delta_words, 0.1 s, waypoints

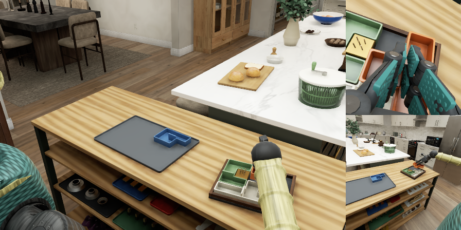R 320 708 909, 26 69 67, 93 0 -36, 6. Camera 846, -1 47 88, 100 2 0

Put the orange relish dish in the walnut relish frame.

R right 31 down 21 near 19 cw 3 close 6
